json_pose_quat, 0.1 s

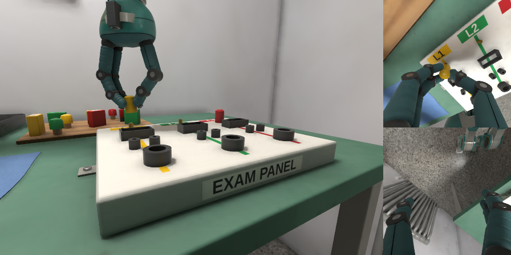R 334 -286 155, 0 0 -100, 0 100 0, 126, tips 0 -75 146, 12 74 147, -12 74 147. L 454 198 86, -1 1 -100, 3 -100 -1, 7, tips 0 11 144, 12 -15 146, -12 -11 146. Base. Head 14 12. Camera 178 23 100, 95 24 -20, 25 -97 0
{"right": {"position": [0.334, -0.286, 0.155], "rotation": [0.000, 0.000, -1.000, 0.000], "gripper": 0.126, "thumb": [0.000, -0.075, 0.146], "index": [0.012, 0.074, 0.147], "middle": [-0.012, 0.074, 0.147]}, "left": {"position": [0.454, 0.198, 0.086], "rotation": [0.004, -1.000, -0.013, 0.004], "gripper": 0.007, "thumb": [0.000, 0.011, 0.144], "index": [0.012, -0.015, 0.146], "middle": [-0.012, -0.011, 0.146]}, "base": [0.000, 0.000, 0.000], "head": [0.249, 0.202]}

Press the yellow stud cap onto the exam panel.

{"left": {"position": [0.453, 0.198, 0.081], "rotation": [0.004, -1.000, -0.013, 0.005], "gripper": 0.000, "thumb": [0.000, -0.019, 0.125], "index": [0.012, 0.014, 0.130], "middle": [-0.012, 0.015, 0.132]}, "head": [0.247, 0.202]}
